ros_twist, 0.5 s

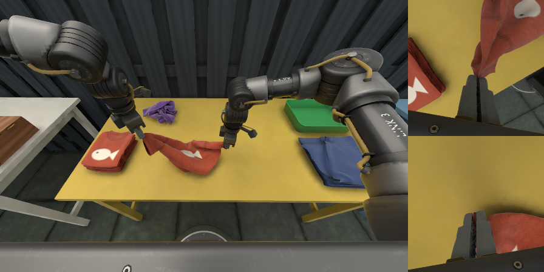R 511 -112 893, 5 0 -100, -98 21 -5, 4. L 458 235 1033, 5 -1 -100, -75 -66 -4, 2. Base. Camera 128 0 1414, 65 0 -76, 0 -100 0

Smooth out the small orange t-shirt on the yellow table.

right_twist: {linear: {x: 0.005, y: -0.043, z: 0.174}, angular: {x: -0.01, y: -0.16, z: 0.13}}
right_gripper: {position: 0.000}
left_twist: {linear: {x: 0.045, y: -0.018, z: 0.091}, angular: {x: 0.03, y: -0.17, z: -0.34}}
left_gripper: {position: 0.000}
cmd_vel: {linear: {x: 0.000, y: 0.000}, angular: {z: 0.000}}
